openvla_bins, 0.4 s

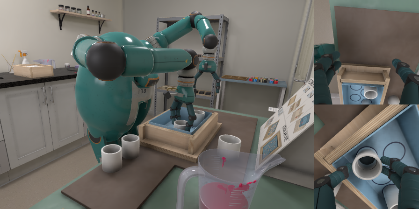R 94 72 730, -4 96 29, -45 -28 85, 56, tips 0 -37 145, 12 37 147, -12 36 146. L 253 -83 1025, -4 96 28, 88 17 -45, 110, tips 0 64 146, 12 -63 147, -12 -63 147. Base. Camera 1214, 3 -96 -28

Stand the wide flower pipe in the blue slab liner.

142 104 114 128 134 130 133 128 125 128 128 130 128 128 131 128 128 128 128 128 128 128 223 128 128 128 128 128 128 128 128 128 128 128 128
